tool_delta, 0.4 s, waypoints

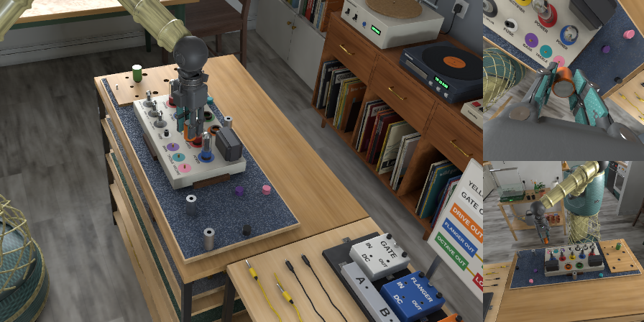R -71 868 1096, 1 100 -1, 73 -1 -68, 31. Base. Camera 1096, 6 67 74, 100 -8 0

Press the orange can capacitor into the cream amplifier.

R636444504501500529488 B500500500
